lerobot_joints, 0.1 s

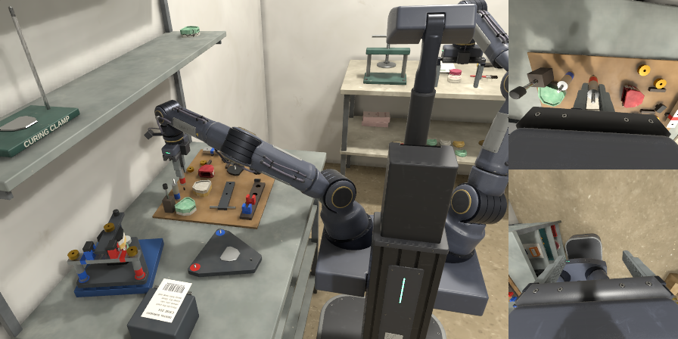R joints -24 19 7 56 -21 115 24, 418 -152 311, 0 0 -100, 0 -100 0, 110. L joints -56 -37 -98 55 -49 95 25, 84 733 89, 0 0 -100, 100 -1 0, 19. Torso joints 355. Base. Camera -953 124 799, 81 26 -53, 27 -96 -7
{"right_j1.pos": -24.4, "right_j2.pos": 18.8, "right_j3.pos": 7.4, "right_j4.pos": 55.6, "right_j5.pos": -21.4, "right_j6.pos": 115.1, "right_j7.pos": 24.0, "right_grip.pos": 100, "left_j1.pos": -56.4, "left_j2.pos": -36.6, "left_j3.pos": -98.1, "left_j4.pos": 54.6, "left_j5.pos": -49.2, "left_j6.pos": 95.4, "left_j7.pos": 25.2, "left_grip.pos": 17, "t1.pos": 355.5, "forward.pos": 0.0, "left.pos": 0.0, "turn_left.pos": 0.0}

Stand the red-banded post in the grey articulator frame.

{"right_j1.pos": -24.3, "right_j2.pos": 18.8, "right_j3.pos": 7.4, "right_j4.pos": 55.6, "right_j5.pos": -21.4, "right_j6.pos": 115.1, "right_j7.pos": 24.0, "right_grip.pos": 100, "left_j1.pos": -50.7, "left_j2.pos": -33.9, "left_j3.pos": -96.2, "left_j4.pos": 57.1, "left_j5.pos": -45.9, "left_j6.pos": 95.4, "left_j7.pos": 30.3, "left_grip.pos": 9, "t1.pos": 355.5, "forward.pos": 0.0, "left.pos": 0.0, "turn_left.pos": 0.0}
